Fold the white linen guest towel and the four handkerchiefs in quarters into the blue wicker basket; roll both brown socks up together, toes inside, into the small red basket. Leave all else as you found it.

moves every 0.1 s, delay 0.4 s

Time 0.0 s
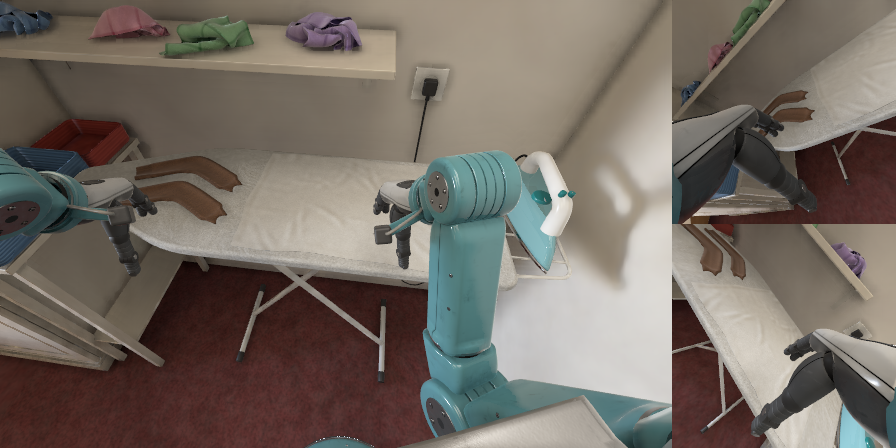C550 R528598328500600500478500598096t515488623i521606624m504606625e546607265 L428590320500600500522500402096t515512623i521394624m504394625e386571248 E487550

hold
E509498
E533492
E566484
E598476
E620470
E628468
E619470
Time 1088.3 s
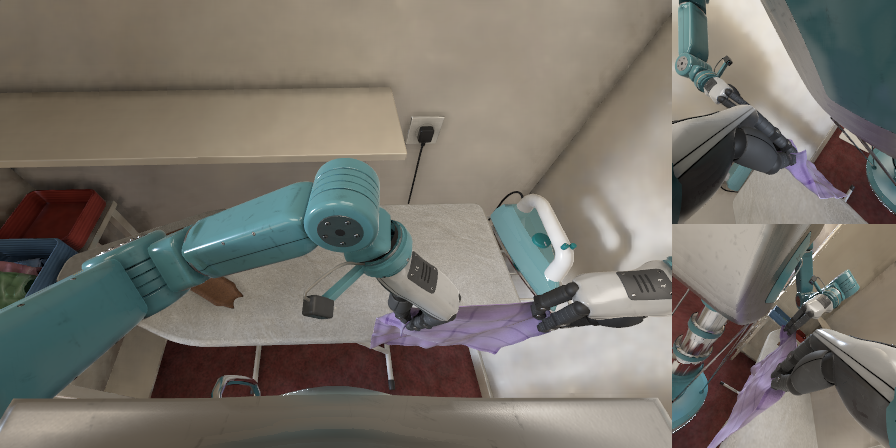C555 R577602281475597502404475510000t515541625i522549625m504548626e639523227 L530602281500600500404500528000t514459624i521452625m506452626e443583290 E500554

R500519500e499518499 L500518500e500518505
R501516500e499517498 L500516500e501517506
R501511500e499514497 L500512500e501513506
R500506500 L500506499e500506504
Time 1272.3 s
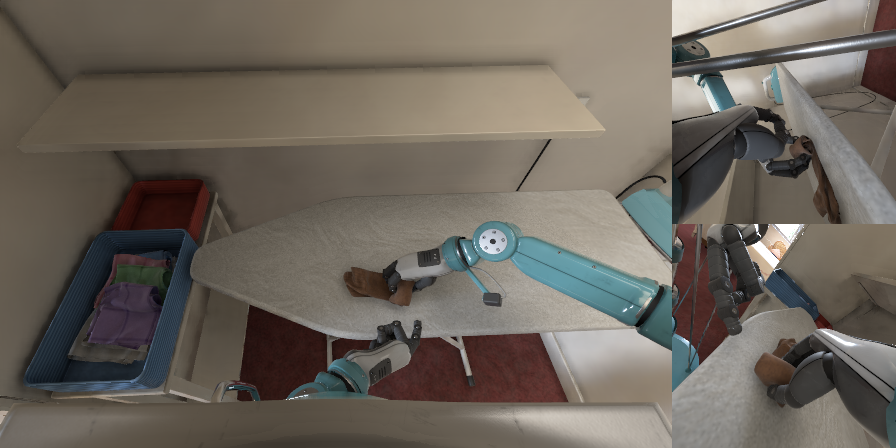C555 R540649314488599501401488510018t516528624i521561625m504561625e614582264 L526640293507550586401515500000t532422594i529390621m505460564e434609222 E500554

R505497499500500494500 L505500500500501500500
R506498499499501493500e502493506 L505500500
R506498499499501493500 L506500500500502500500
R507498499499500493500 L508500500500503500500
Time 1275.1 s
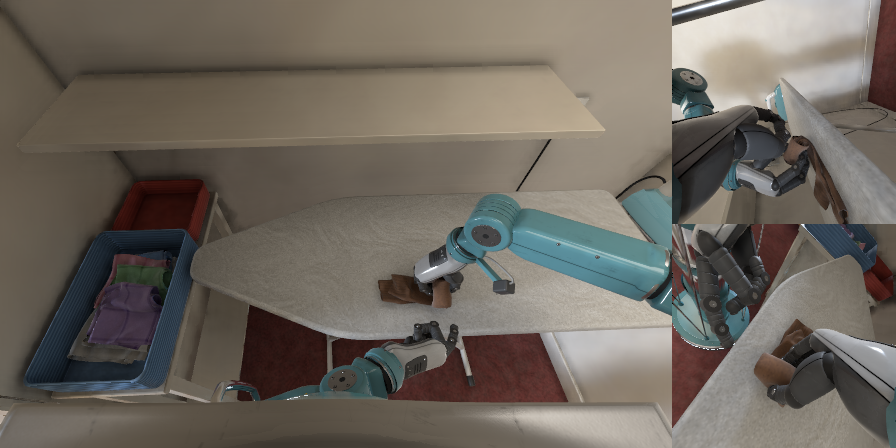C555 R559646312540591495409540512018t515528624i521561625m504561625e616574271 L544640294520550584402515515000t532422594i529390621m505460564e442611236 E500554

R497500501500500507500m500510499
R497499501501500506500
R497498501501500506500
R496498501501500505500
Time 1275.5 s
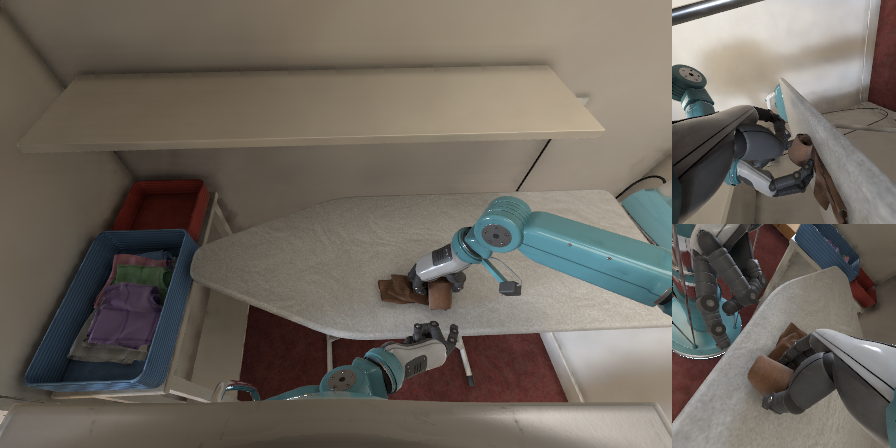C555 R558646313530595496406530513054t515512625i521582626m504579626e618573269 L544640294520550584402515515000t532422594i529390621m505460564e442611236 E500554

R495498502501500505500
R494497501501500505500
R495497501501500505500
R494498501500500504500
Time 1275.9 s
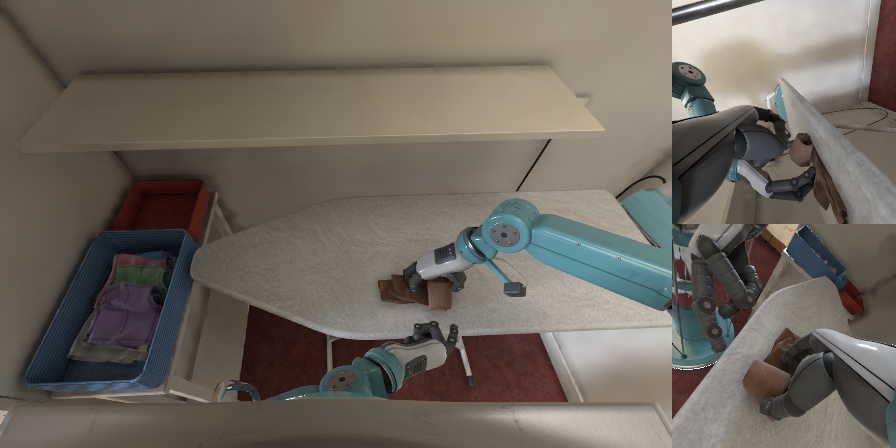C555 R556645313521598497403521513063t515508624i521586625m504586625e619573267 L544640294520550584402514515000t532422594i529390621m505460564e442611237 E500554

R494498501500500503500
R493497501500500503500
R492498501501500503500
R493499502501500503500
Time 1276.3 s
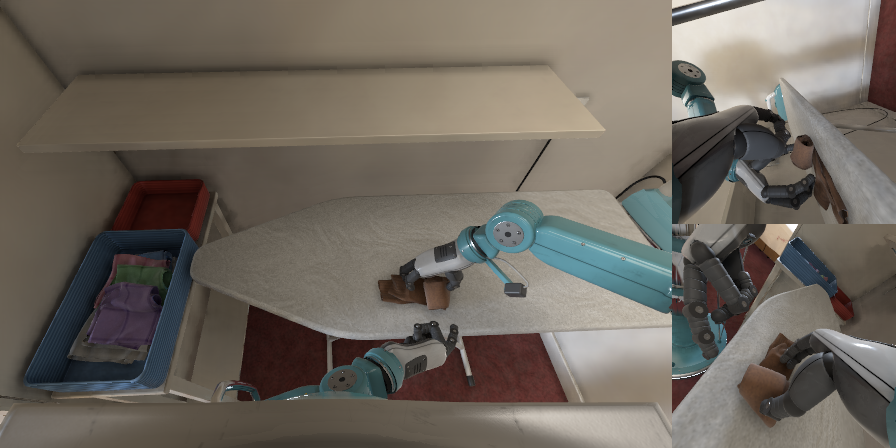C555 R554644313514599498402514514063t515508624i521586625m504586625e620573266 L544640294520550584402514515000t532422594i529390621m505460564e442611236 E500554

R493499501500500503500
R493499501500500502500
R493500501500500502500
R493500501500500502500
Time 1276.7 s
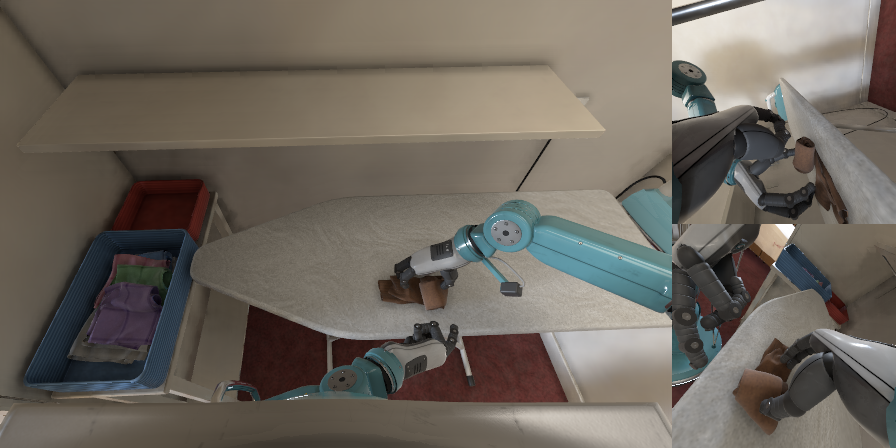C555 R550643314509600499401510514063t515508624i521586625m504586625e619574266 L544640294520550584402514515000t532422594i529390621m505460564e442611236 E500554

R493500501500500502500
R494500501501500502500
R494500501501500502500
R494500501500500502500
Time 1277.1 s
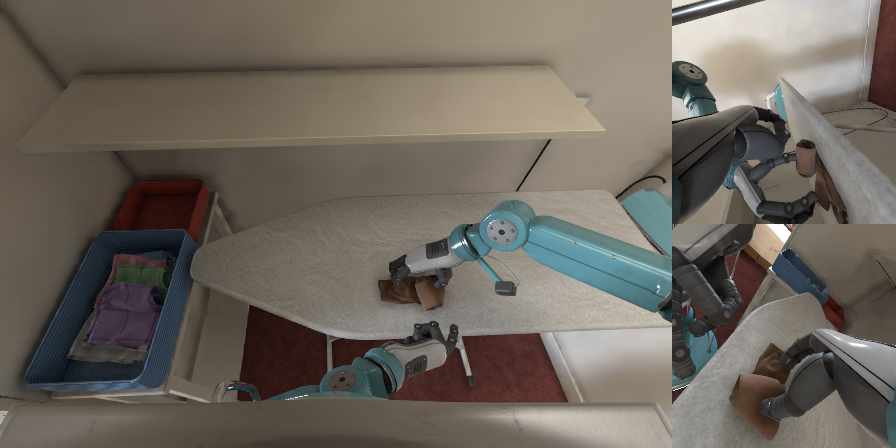C555 R547643315506600499401506514063t515508624i521586625m504586625e618575267 L544640294520550584402515515000t532422594i529390621m505460564e442611236 E500554

R494500501500500502500
hold
hold
hold
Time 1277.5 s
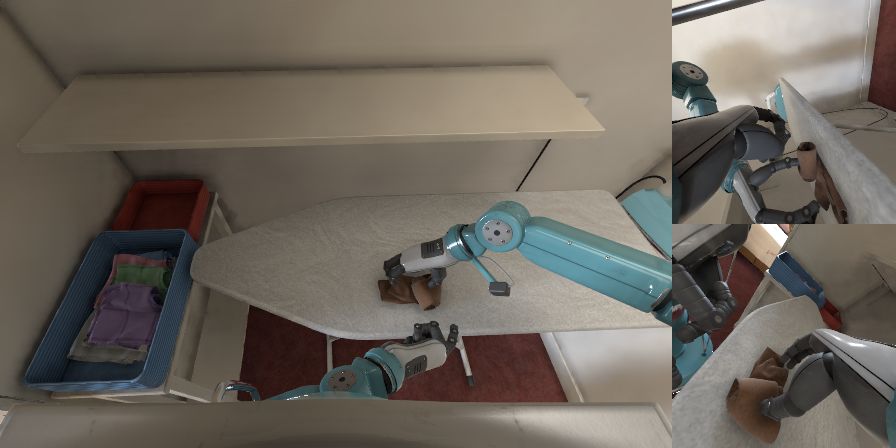C555 R544643315503600500401503514063t515508624i521586625m504586625e617576267 L544640294520550584402515515000t532422594i529390621m505460564e442611236 E500554

R499495500500498501500t500495500i500505500m500505500
R499490499500496501500t500489500i500511500m500511500
R499490499500495501500t500488500i500512500m500512500
R500492498500495501500
R504495498500495501500
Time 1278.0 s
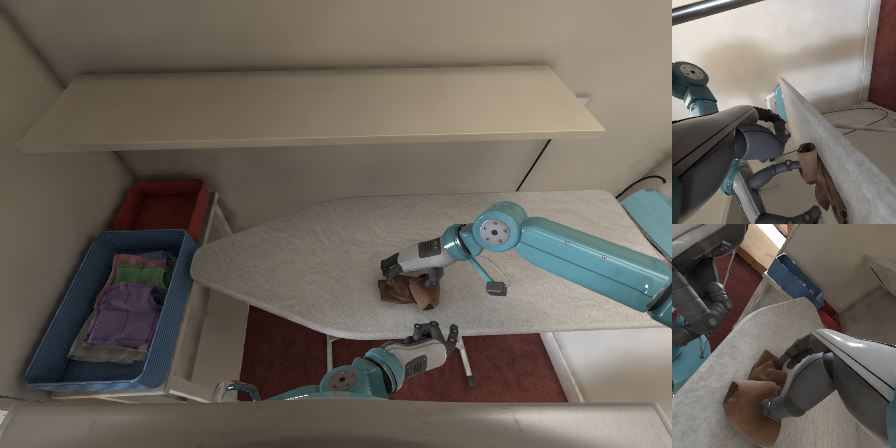C555 R543643315502600500401502514063t515508624i521586625m504586625e616577267 L544640294520550584402515515000t532422594i529390621m505460564e442611236 E500554

R508497498500494500500
R512498498500494500500
R515500498500495500500
R516504498500495501500
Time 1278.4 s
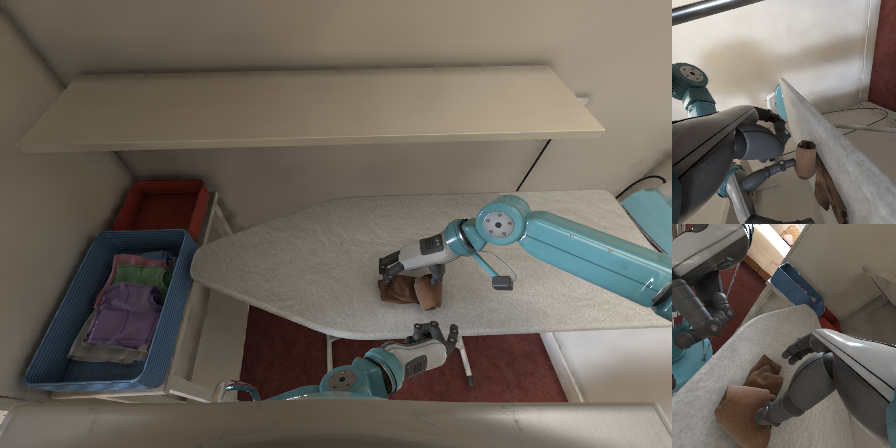C555 R542639315500600500400500507087t515496624i521598625m504597625e617575268 L544640294520550584402515515000t532422594i529390621m505460564e442611236 E500554

R516507499500495502500
R513510499500495502500
R510512499500496502500
R506511499500497503500
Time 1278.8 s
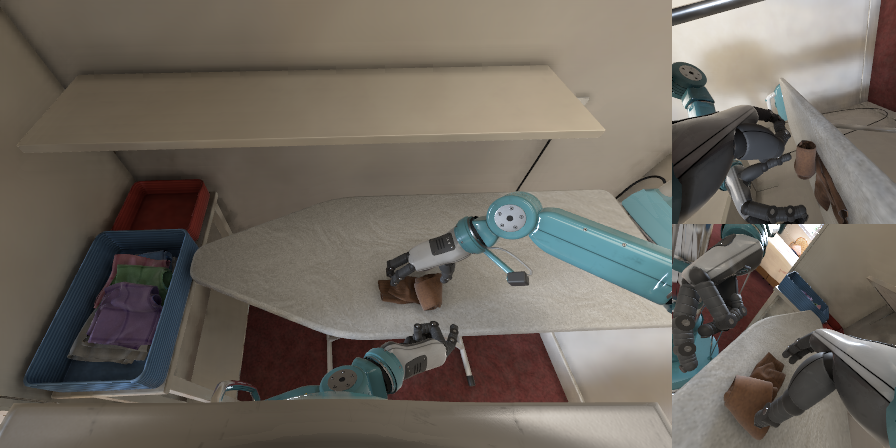C555 R547638314500600500400500499089t515495624i521598625m504598625e619574267 L544640294520550584402515515000t532422594i529390621m505460564e442611236 E500554

R504509500499499504500
R502508500499499505500
R501507499500499505500
R501506500500500505500
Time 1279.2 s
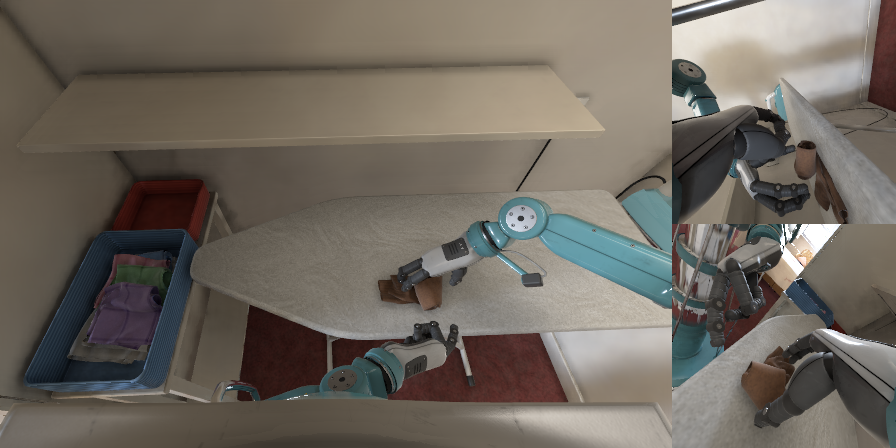C555 R553642313497600500400497491089t515495624i521598625m504598625e620574265 L544640294520550584402515515000t532422594i529390621m505460564e442611236 E500554

R501505500499500505500
R501503500
hold
hold
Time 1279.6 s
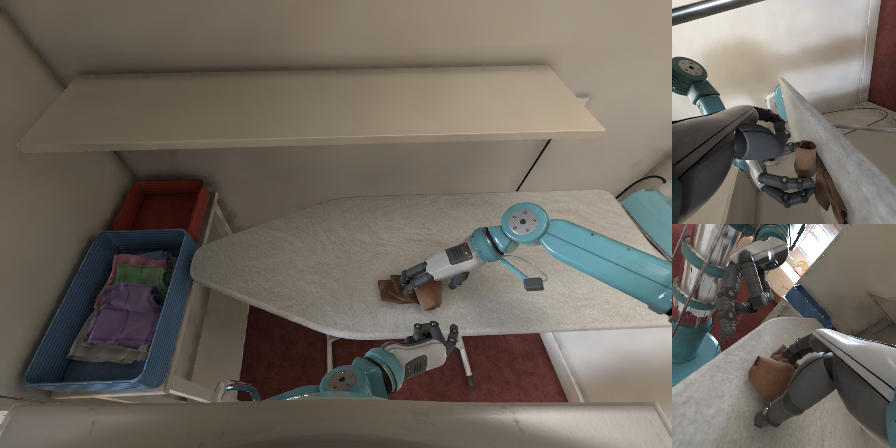C555 R554645313490600499401490490089t515495624i521598625m504598625e619576264 L544640294520550584402514515000t532422594i529390621m505460564e442611236 E500554

R500501500t500503500i500497500m500497500
R501502500500500501500t500508500i500491500m500492500e501498502
R501502500t500512500i500488500m500488500
R502501500t500511500i500488500m500488500
R501501499500499501500t500511500i500488500m500488500
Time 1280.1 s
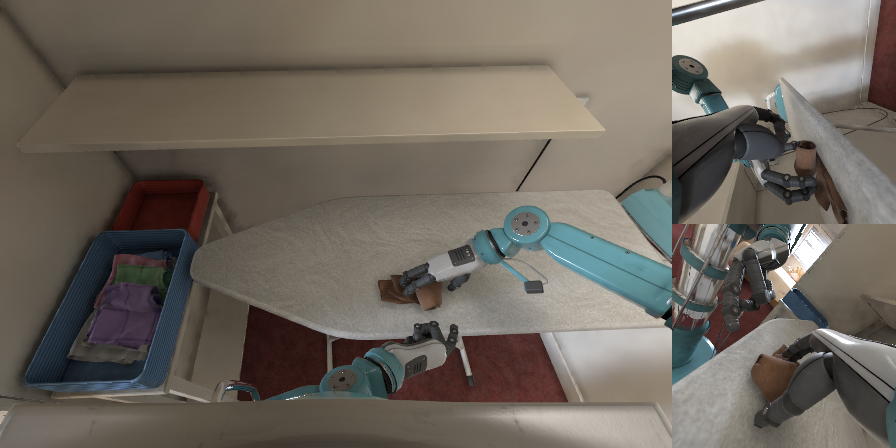C555 R554647313485599498402485489089t515495624i521598625m504598625e618578263 L544640294520550584402514515000t532422594i529390621m505460564e442611236 E500554

R502502500t500511500i500488500m500488500
R502502500500500501500t500510500i500490500m500489500
R501501500500501501500t500509500i500495500m500495500
R502501500500501501500t500503500i500497500m500497500
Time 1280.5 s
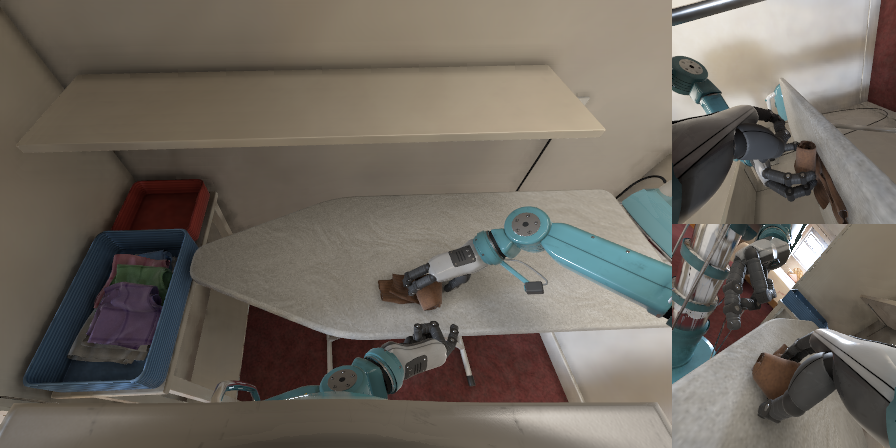C555 R554648313484599498402484489066t515506625i521587625m504587625e618577264 L544640294520550584402515515000t532422594i529390621m505460564e442611236 E500554

R502501500500501501500t500503500
R502501499500501501500t500504499i500495499m500497499
R502501499500501502500t501516497i500488498m500493499
R502501500t502522495i500484497m500491498
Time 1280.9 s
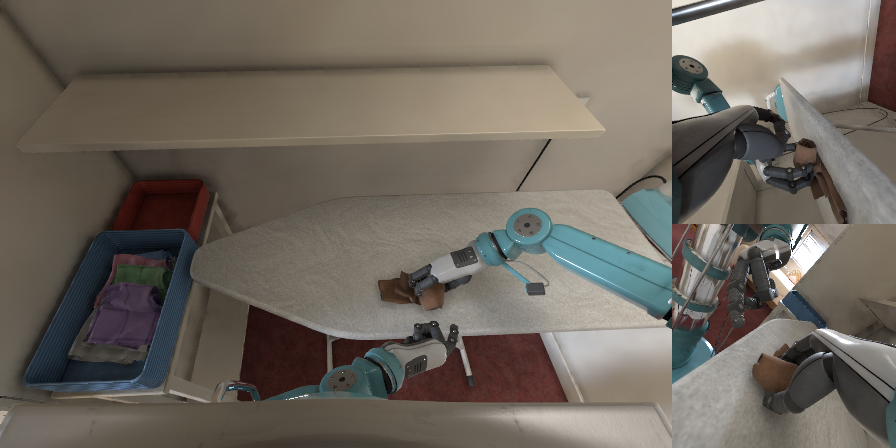C555 R555648313483598498402482489042t515517625i521574625m504575625e618577263 L544640294520550584402515515000t532422594i529390621m505460564e442611236 E500554

R502501500500501502500t501514497i500490498
R502500500500501503500t500504499i500496499
R502500500499501503500t500498501i500499500m500498500
R502500500499500503500t500496502i500500501m500499501
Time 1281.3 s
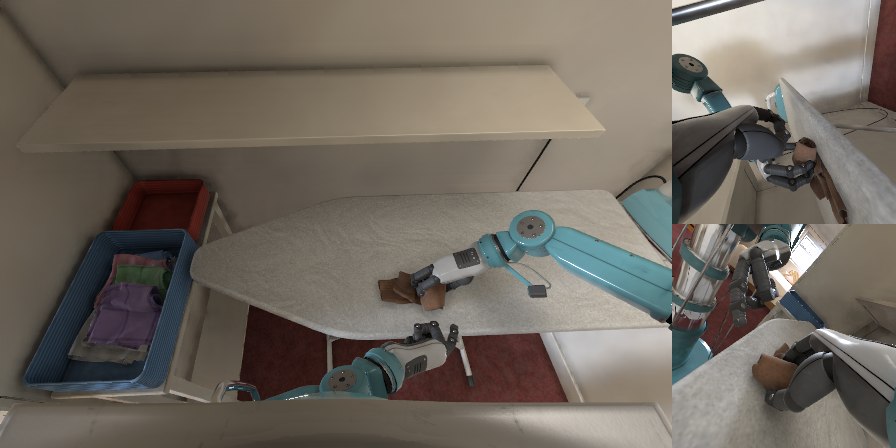C555 R556649313481598499402481490036t515521624i521572625m504573625e619578262 L544640294520550584402515515000t532422594i529390621m505460564e442610236 E500554

R502501500500500502500t500496501i500501501
Rt500497501i500500501m500499501
R500500500
Rt500499500
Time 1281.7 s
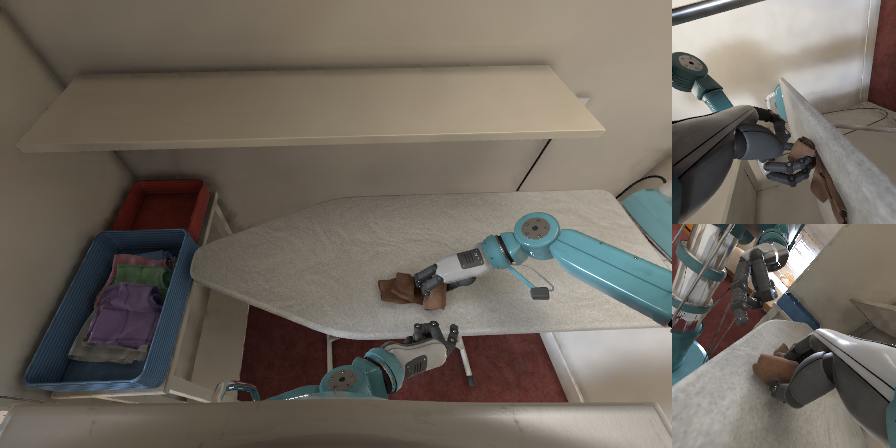C555 R556649313477597498403476492016t516533622i521562624m504565624e619578261 L544640294520550584402514515000t532422594i529390621m505460564e442610237 E500554

Rt500499500m500499500
hold
R500500500500501499500
R498499500500502495500
R497498500500503491500
